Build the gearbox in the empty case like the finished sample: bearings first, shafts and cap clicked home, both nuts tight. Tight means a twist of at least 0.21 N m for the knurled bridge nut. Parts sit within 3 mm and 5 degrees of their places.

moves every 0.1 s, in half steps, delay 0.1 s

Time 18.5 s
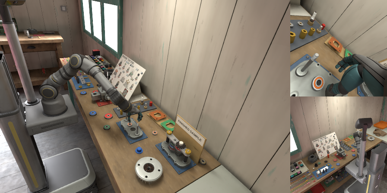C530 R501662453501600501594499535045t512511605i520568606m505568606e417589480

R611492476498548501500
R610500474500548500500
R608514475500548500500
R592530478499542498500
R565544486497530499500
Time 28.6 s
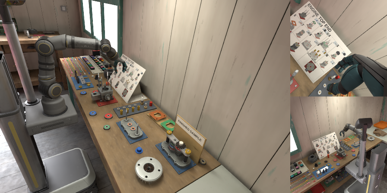C530 R465611523501600502579499561042t512512604i521567605m505566605e373565475

hold
hold
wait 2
R503502497
hold
hold
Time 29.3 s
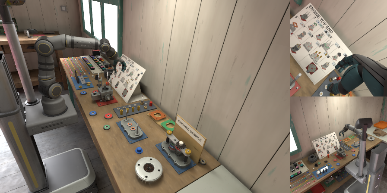C530 R465611523500600502579499561042t512512604i521567605m505566605e373565475

hold
R466502545498498501500
R430506588498496501500
R397506624
R388506629500496500500
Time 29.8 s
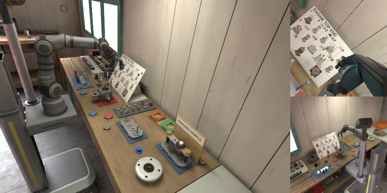C530 R458612532500600501578500562042t512512604i521567605m505566605e372565474

R386506628500496500500
R383508627500494500500
R382508623
R378506620501496502500
R377506616501496502500
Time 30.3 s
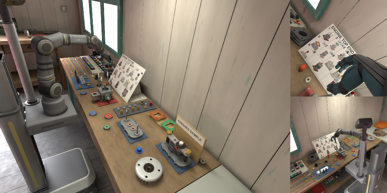C530 R431613562501600500576500565042t512512604i521567605m505566605e369564477

R374506613501494502500
R371508612
R368508609502496499500
R367508607502496499500
R366506604500494500500
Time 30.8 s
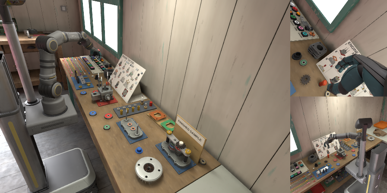C530 R406615584500600500574500567042t512512604i521567605m505566605e369565487

R365506602e475526586
R362506601501494502500
R359508597
R360512595502496499500
R365532589500496500500
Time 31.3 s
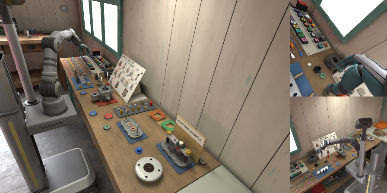C530 R376616607500600500572500570042t512512604i521567605m505566605e364571506

R372558580500494500500
R388594559
R406620539503496501500
R429634516503496501500
R447634501
